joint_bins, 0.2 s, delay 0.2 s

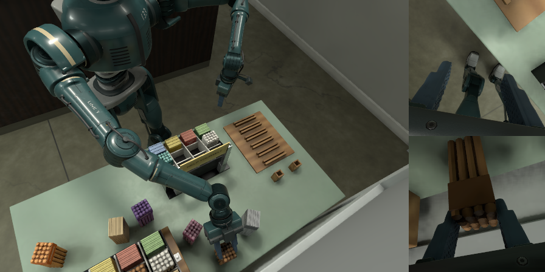R joints 76 13 -101 34 -124 52 72, 726 -265 97, 52 -32 -79, 52 85 0, 43. L joints 91 59 -114 119 79 -70 75, 373 245 121, -1 0 -100, 21 -98 -1, 60. Torso joints 485. Base. Camera 668 -465 957, -24 49 -83, 81 58 10

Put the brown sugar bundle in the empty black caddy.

132 131 127 135 129 132 130 85 127 128 128 127 127 129 128 140 130 128 128 128
